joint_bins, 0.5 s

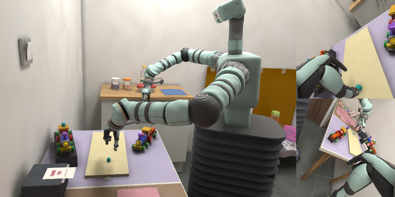R joints 84 62 -92 96 133 -46 -39, 489 -142 113, 0 -2 -100, 11 99 -2, 61, tips 13 -11 103, 13 89 104, 6 36 62. L joints 28 79 -34 98 101 -49 -3, 485 380 80, 0 -1 -100, -84 55 0, 32, tips 13 -9 104, 13 -70 106, 6 -37 62. Torso joints 261. Base. Camera 145 1145 517, 24 -93 -27, -96 -26 5

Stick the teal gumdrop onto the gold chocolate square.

128 128 128 128 128 128 128 192 128 128 128 128 128 128 128 128 128 128 122 131 110 147 122 98 102 128 128 128 128 128 128 128 128 128 128 128 128 128
